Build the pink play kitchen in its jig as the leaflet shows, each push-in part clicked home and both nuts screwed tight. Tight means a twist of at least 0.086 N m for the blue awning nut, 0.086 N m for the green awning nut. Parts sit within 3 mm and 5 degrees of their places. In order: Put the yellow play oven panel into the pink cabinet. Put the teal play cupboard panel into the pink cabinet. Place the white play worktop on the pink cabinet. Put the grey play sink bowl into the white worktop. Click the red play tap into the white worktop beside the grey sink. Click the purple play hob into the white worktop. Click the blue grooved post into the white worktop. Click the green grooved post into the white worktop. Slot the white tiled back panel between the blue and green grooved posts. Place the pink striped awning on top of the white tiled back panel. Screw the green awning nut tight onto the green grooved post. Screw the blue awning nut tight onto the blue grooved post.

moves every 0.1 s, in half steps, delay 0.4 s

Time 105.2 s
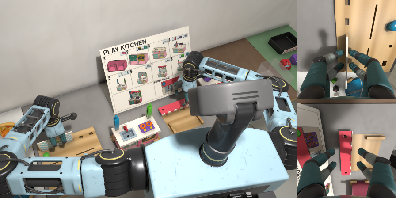C553 R559764446500600500545500410052t519466631i519534631m481534631r481466631e623699405 L431766389500600500544500410011t518513631i519486631m481487631r481514631e424685317

Lt500497499i500505498m500505498r500496498
Lt500492496i500512493m500512494r500489494
L502498499t500487494i500518490m500518490r500482490
L502488499t500487493i500519489m500518489r500481489
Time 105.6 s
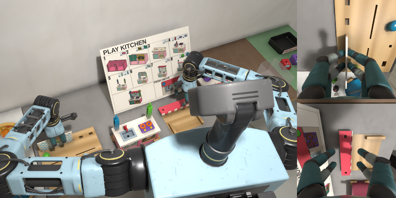C553 R559764446500600500545500410052t519466631i519534631m481534631r481466631e623699405 L431766389500600500544500410001t518508631i519491632m481491632r481509631e424685317

L502472499i500518490m500518490r500482490
L506450500
L515430502
L538412508
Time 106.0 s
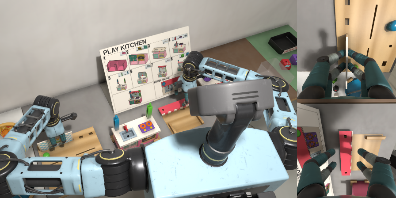C553 R559764446500600500545500410052t519466631i519534631m481534631r481466631e623699405 L431766389500600500544500410000t519508631i519493631m481493631r481508631e424685317

L563402515
L585402521
L599408526498500501500
L605416526e501510562
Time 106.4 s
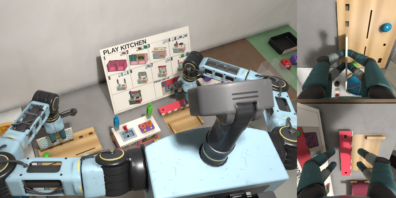C553 R559764446500600500545500410052t519466631i519534631m481534631r481466631e623699405 L432758389500600500544500410000t519507630i519493631m481493631r481507630e424683316

L610422529499500502500
L615426529
L617430529499500502500
L619436530
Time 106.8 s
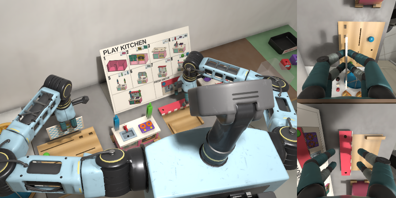C553 R559764446500600500545500410052t519466631i519534631m481534631r481466631e623699405 L445742393499600500544500410000t519507630i519493631m481493631r481507630e424683318

L622440532
L623448531e543506614
L628452532500500500500e552486616
L630462531e556466609
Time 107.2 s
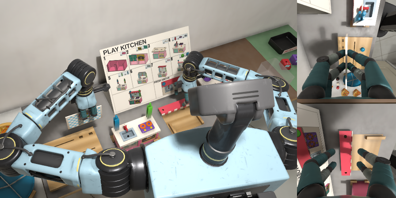C553 R559764446500600500545500410052t519466631i519534631m481534631r481466631e623699405 L464730398498600500545501410000t519507630i519493631m481493631r481507630e425685331

L625470530499498502500e563456603
L612480526e560454587
Re496500501 L593490521e555462567
L567498514
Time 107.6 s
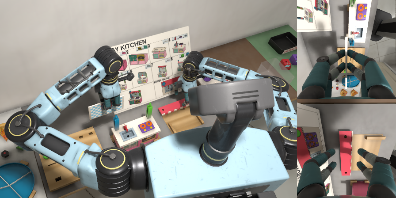C553 R559764446500600500545500410052t519466631i519534631m481534631r481466631e623699405 L484722404497600499545500410000t519507630i519493631m481493631r481507630e432686350

L540502509
L520504505
L508508500
hold
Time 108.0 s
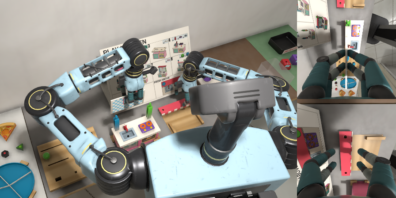C553 R560764446500600500545500410052t519466631i519534631m481534631r481466631e623698405 L502719409496600498545500411000t519507630i519493631m481493631r481507630e442679365

L499504498
L499502498
hold
hold
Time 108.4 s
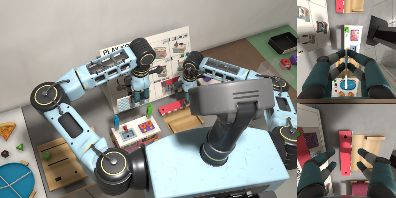C553 R559764446500600500545500410052t519466631i519534631m481534631r481466631e624699405 L506719410496600498545500411000t519507630i519493631m481493631r481507630e445678369

hold
hold
L504502499502502501500
L504508499505502503500
L506512498
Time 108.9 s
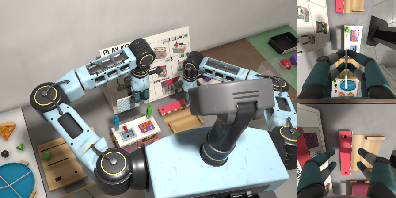C553 R560764446500600500545500410052t519466631i519534631m481534631r481466631e624699405 L506720410496600498545500411000t519507630i519493631m481493631r481507630e445678368

L504512499
L504510499
L504508499
L502508499
L502508499
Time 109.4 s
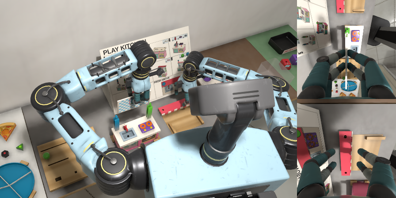C553 R560764446500600500545500410052t519466631i519534631m481534631r481466631e623699405 L506722410495600500544502410000t519507630i519493631m481493631r481507630e445678369

L499510498501500498500
L496510495505500494500
L494512495504500493500t500489495i501519490
L496512495
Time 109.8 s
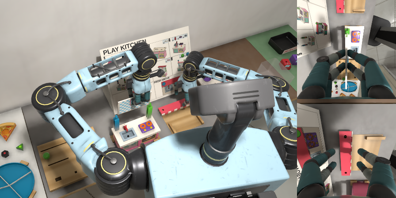C553 R560764446500600500545500410052t519466631i519534631m481534631r481466631e623699405 L507723410495600500544502410000t519507630i519493631m481493631r481507630e446679369

L499512496
L499514498
L501514498
L501514498
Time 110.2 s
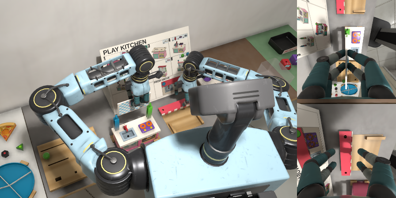C553 R559764446500600500545500410052t519466631i519534631m481534631r481466631e624699405 L506725410498600502545503411000t519507630i519493631m481493631r481507630e444680367

L501512498
hold
hold
hold
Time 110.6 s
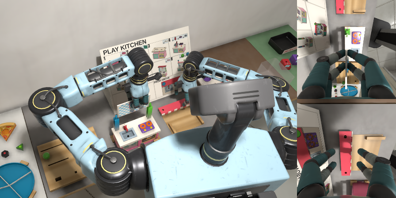C553 R560764446500600500545500410052t519466631i519534631m481534631r481466631e623699405 L506728410499600502545503411000t519507630i519493631m481493631r481507630e443681367

hold
L499528498
L499558498
L499584498
L501588498
